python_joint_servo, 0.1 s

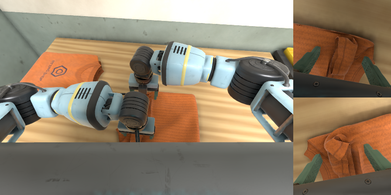R joints 92 8 -92 78 74 -83 -103, 487 10 53, 0 -1 -100, -10 -99 1, 90. L joints 81 20 -91 120 62 -94 92, 309 32 54, 0 1 -100, 11 99 1, 90. Torso joints 465. Base. Head 0 57. Camera 145 0 570, 54 0 -84, 0 -100 0
right.servo_j([1.611, 0.135, -1.603, 1.358, 1.299, -1.449, -1.793])
right.gripper.move(0.090)
left.servo_j([1.419, 0.352, -1.582, 2.089, 1.086, -1.647, 1.612])
left.gripper.move(0.090)
torso.move(0.465)
base.move(0.000, 0.000, 0.000)
head.move(-0.001, 0.999)

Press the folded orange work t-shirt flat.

right.servo_j([1.620, 0.142, -1.598, 1.375, 1.304, -1.459, -1.786])
right.gripper.move(0.075)
left.servo_j([1.443, 0.348, -1.588, 2.096, 1.106, -1.644, 1.625])
left.gripper.move(0.075)
